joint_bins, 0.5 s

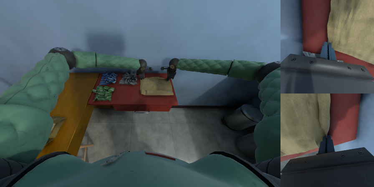R joints 80 47 -102 95 72 -64 -36, 833 -281 775, 18 0 -98, 98 -1 18, 2. L joints 83 22 -107 89 66 -65 -15, 847 -15 776, 28 0 -96, -96 1 -28, 2. Torso joints 680. Base. Head 0 52. Camera 139 -3 1432, 61 0 -79, 0 -100 0

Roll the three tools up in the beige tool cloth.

131 133 130 139 119 129 136 13 132 131 129 136 124 125 133 12 128 128 128 128 128 128
